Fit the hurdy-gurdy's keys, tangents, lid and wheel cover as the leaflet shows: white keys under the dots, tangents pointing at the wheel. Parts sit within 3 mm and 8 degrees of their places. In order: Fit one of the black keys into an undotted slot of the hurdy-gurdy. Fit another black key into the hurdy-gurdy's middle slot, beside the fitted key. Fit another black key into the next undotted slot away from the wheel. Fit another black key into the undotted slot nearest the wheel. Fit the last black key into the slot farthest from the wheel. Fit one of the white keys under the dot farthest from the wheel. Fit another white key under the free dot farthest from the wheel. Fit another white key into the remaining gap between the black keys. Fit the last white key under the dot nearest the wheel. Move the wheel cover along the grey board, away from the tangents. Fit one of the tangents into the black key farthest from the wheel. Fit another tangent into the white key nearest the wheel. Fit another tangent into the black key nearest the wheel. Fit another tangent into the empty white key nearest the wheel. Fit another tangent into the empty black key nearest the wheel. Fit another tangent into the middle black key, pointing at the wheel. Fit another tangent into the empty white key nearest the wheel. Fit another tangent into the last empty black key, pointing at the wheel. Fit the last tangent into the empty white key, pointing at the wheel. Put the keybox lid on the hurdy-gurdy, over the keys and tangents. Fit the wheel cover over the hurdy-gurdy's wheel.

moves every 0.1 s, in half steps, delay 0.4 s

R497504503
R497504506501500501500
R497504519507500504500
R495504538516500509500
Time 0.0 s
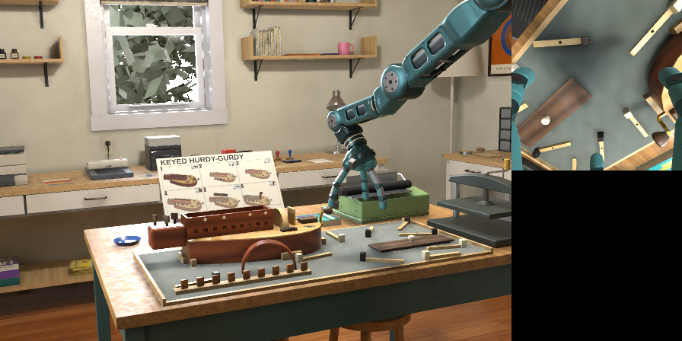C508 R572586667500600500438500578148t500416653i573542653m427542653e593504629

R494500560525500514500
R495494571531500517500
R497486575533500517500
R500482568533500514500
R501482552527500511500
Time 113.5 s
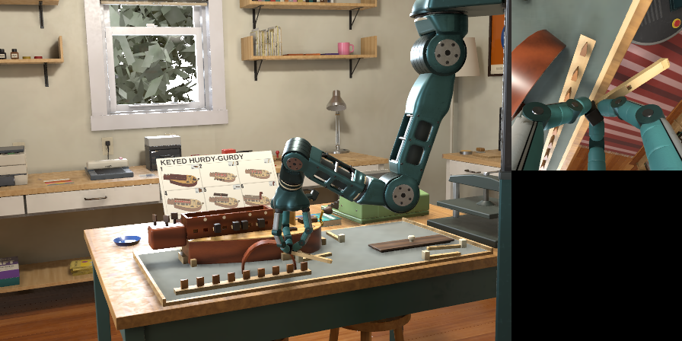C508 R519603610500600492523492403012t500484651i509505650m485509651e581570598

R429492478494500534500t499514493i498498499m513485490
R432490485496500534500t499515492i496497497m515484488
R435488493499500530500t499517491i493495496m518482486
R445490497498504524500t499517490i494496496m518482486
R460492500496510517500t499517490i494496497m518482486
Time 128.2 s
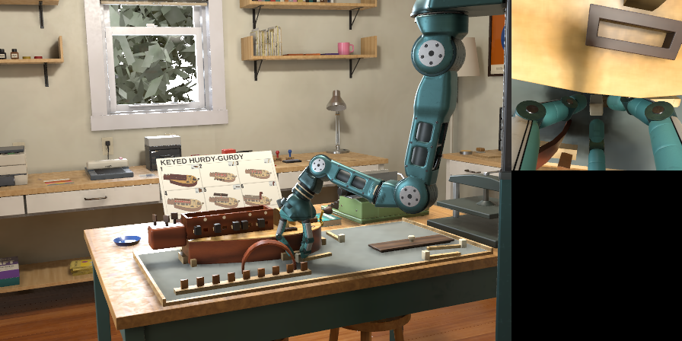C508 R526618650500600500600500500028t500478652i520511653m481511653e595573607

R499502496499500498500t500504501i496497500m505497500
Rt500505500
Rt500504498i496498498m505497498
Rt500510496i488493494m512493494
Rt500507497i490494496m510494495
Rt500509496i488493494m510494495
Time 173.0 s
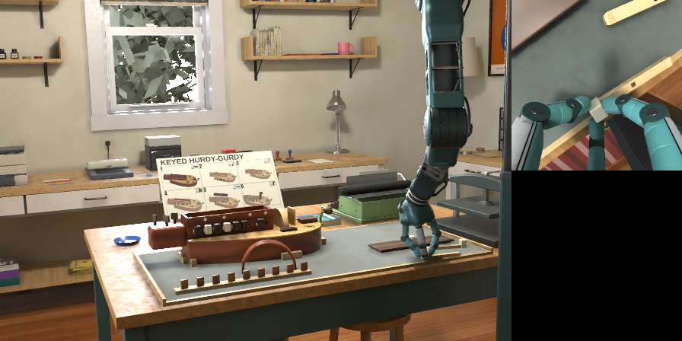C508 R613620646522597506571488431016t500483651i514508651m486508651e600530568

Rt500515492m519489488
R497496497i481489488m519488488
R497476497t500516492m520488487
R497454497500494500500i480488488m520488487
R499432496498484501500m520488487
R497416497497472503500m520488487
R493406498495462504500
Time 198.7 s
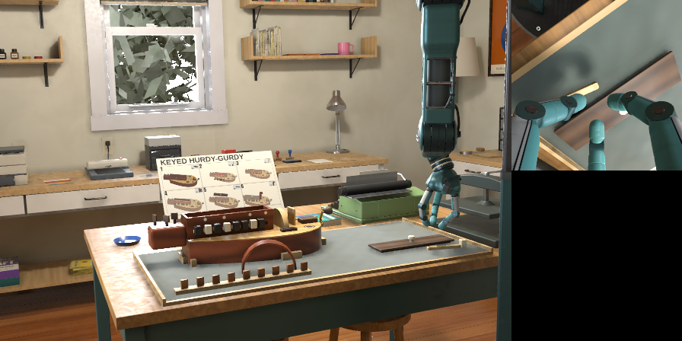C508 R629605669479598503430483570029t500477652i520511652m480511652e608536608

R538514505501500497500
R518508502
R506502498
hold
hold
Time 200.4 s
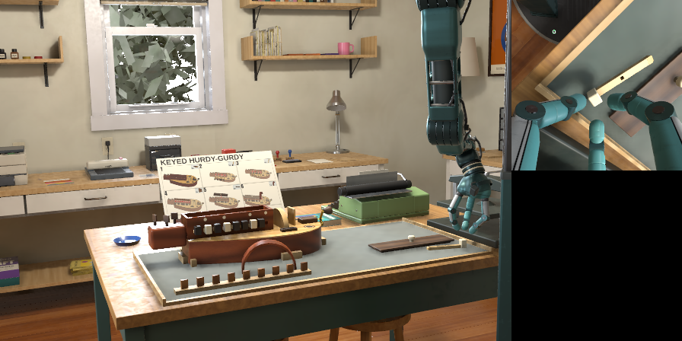C508 R650609672480598501439487578029t500477652i520511652m480511652e618533622

R509504512
hold
R509486514
hold
Rt500504500i496497500m504498500
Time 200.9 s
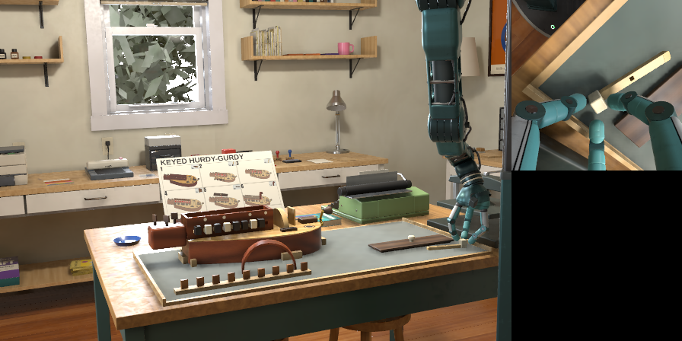C508 R650618675481598502438486577029t500477652i520511652m480511652e620531627

hold
Rt500504500i496497500m504498500
Rt500502499i496498498m503498499
Rt500510496i487493493m512493494
Rt500514494i483490490m517490491
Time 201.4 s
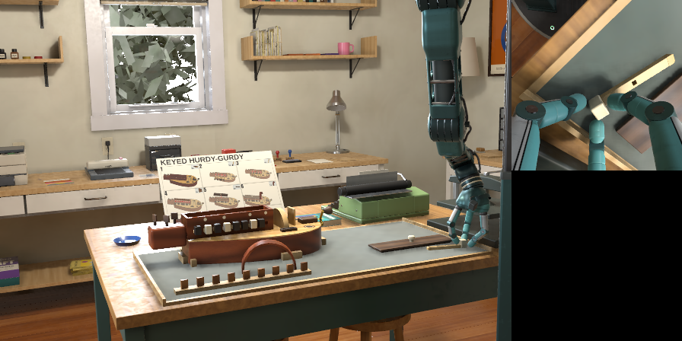C508 R650620674480598502438486577027t500478652i519511653m481511652e620531627

Rm515491491
Ri486492492
Rt500511495i487492493m514492492
hold
Ri488493494m513492493
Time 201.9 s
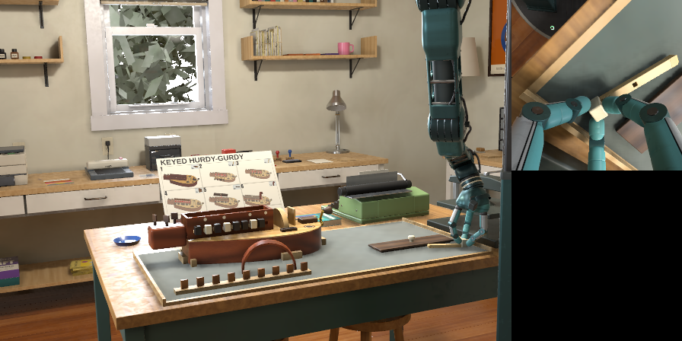C508 R650620674481598502438486577016t500483652i513508651m486508651e620531627

R504480509512500493500t500510495
R492474497518500491500
R479470489522502490500
R463472488520504490500t500511495i487492493
R441476480517510494500t500512494i486492492m515491491
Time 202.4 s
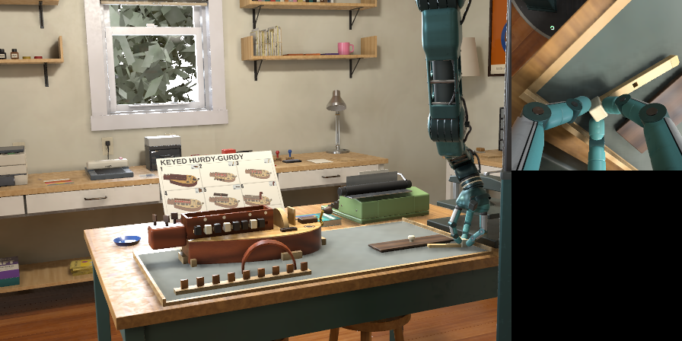C508 R650619674481598502438486577016t500483652i513508651m486508651e620531627

R418476471516516498500
R398476468519524506500
R381478464521532511500m514491492
R371478459518538519500
R370478457511540528500
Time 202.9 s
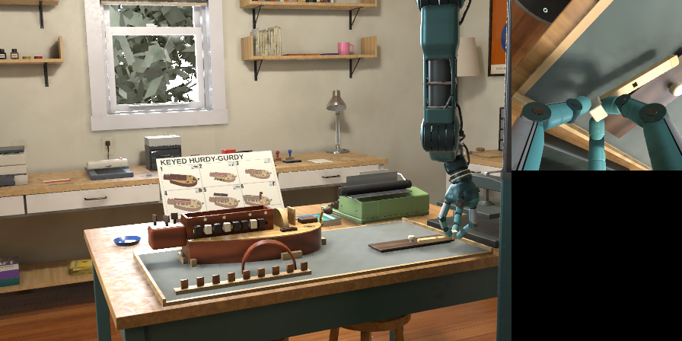C508 R640612671489598519441478578016t500483652i513508651m486508651e610536610

R369478460502542533500
R368480462495542536500
R366480463491544538500
R365480466486546535500
R364480464482546531500
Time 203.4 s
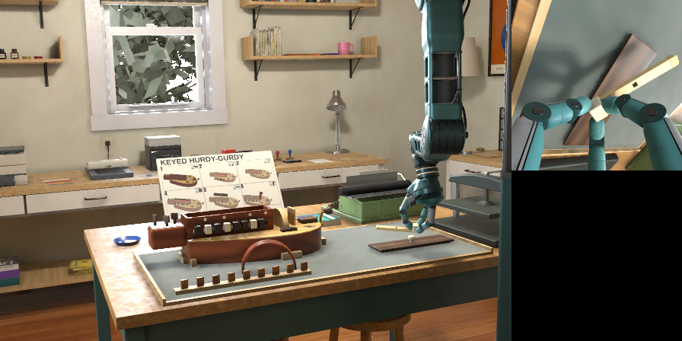C508 R608604663486592537473461588016t500483652i513508651m486508651e605535587

R362478463478544526500
R362478463475544518500
R362476465473542508500
R362478465474540499500
R362478465478538493500
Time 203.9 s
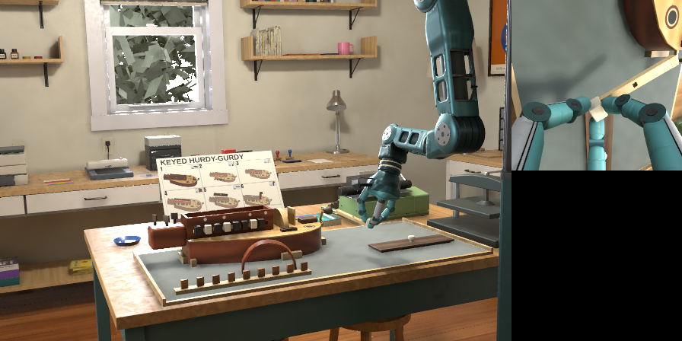C508 R574598654476591535523471593016t500483652i513508651m486508651e612534582

R369480466484532491500
R382482472488524492500
R397486477493516492500
R413488484496508495500
R432496496496502495500
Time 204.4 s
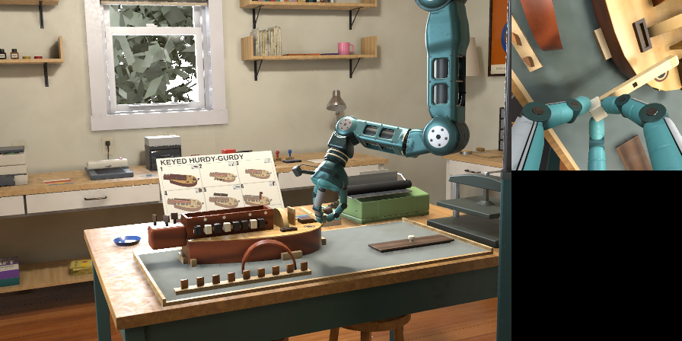C508 R543592645484596524555488583016t500483652i513508651m486508651e610536598

R458504507495500491500
R479506508496500491500i487492493m514490492
R493502503498500494500m514490492
Rm514490492
Rm514490492
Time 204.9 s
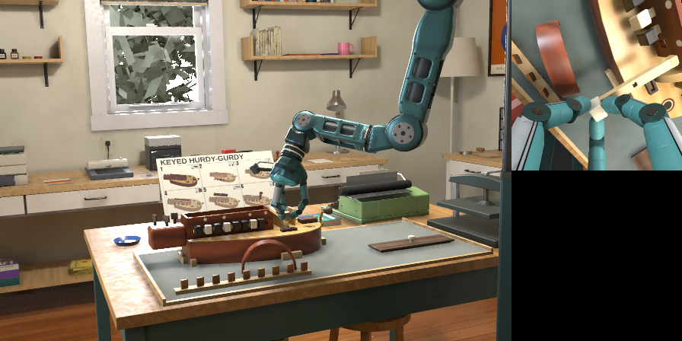C508 R517588641495598519564489576016t500483652i513508651m486508651e589534608

Rm514490492
Rm514490492
Ri487493493m514490492
R498504494m513490492
Rm513490492
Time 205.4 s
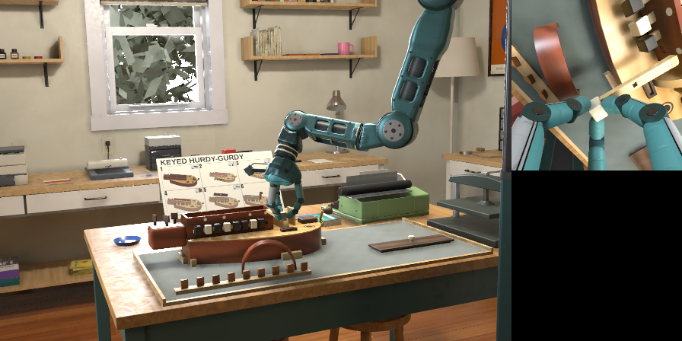C508 R515589643499598517564488576016t500483652i513508651m486508651e584533611

Rm513490492
Rm513490492
Rm513490492
R497506499m513490492
R497524499498500501500m513490492
R496542501495500504500m513490492
R495544508495500504500m513490492
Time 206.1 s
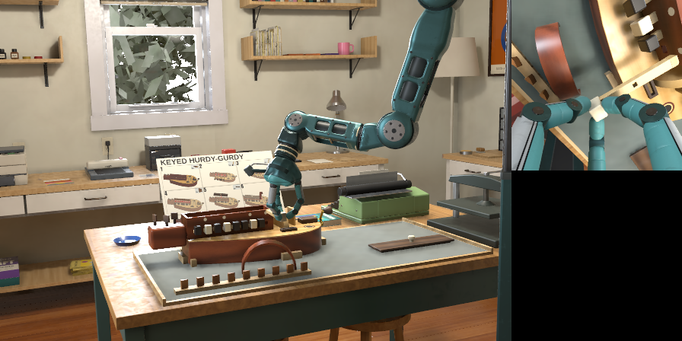C508 R515589642498598517564488576016t500483652i513508651m486508651e584533611

R494534513497500503500i488493494m513490492
R495520508498500501500m513490492
Rm513490492
Rm513490492
Rm513490492
